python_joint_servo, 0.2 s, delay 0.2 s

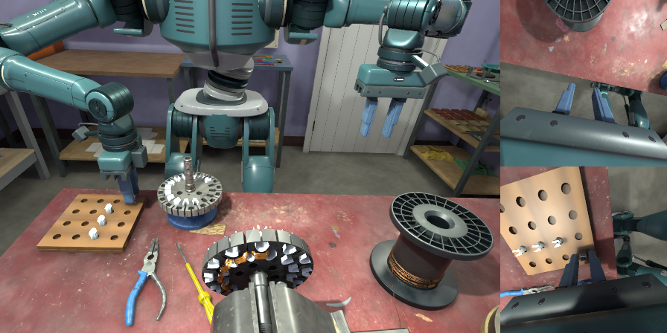R joints 62 48 -90 119 -117 82 163, 349 -167 40, 0 0 -100, -100 -1 0, 20. L joints 75 83 -73 128 -90 94 -136, 332 340 206, -1 1 -100, 0 -100 -1, 33. Torso joints 391. Base. Camera 844 77 432, -85 3 -53, 0 100 4
right.servo_j([1.080, 0.830, -1.567, 2.077, -2.039, 1.424, 2.843])
right.gripper.move(0.020)
left.servo_j([1.315, 1.448, -1.270, 2.230, -1.566, 1.639, -2.366])
left.gripper.move(0.033)
torso.move(0.391)
base.move(0.000, 0.000, 0.000)

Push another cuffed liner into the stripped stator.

right.servo_j([1.080, 0.830, -1.568, 2.077, -2.040, 1.423, 2.837])
right.gripper.move(0.014)
